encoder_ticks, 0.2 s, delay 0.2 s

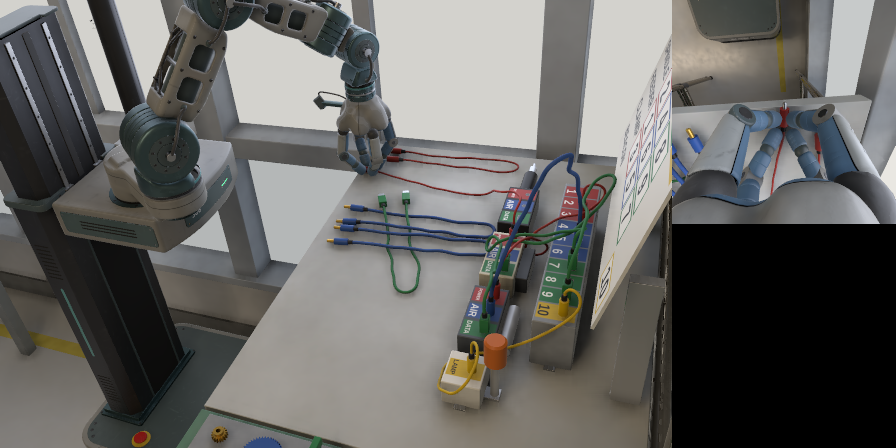R joints 32 -84 29 102 0 49 11, 450 229 880, 1 0 -100, 76 65 1, 16, tips 0 -17 157, 17 0 157, 0 18 156, -16 0 157. Torso joints 578. Base. Camera 938 -900 1634, -37 72 -59, 92 38 -12
2408,1097,2380,3203,2052,2604,2171,16,0,-17,157,17,0,157,0,18,156,-16,0,157,578,0,0,2048

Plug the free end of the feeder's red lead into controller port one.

2422,1002,2334,3290,2125,2530,2156,16,0,-18,157,17,0,157,0,18,156,-17,0,156,578,0,0,2048
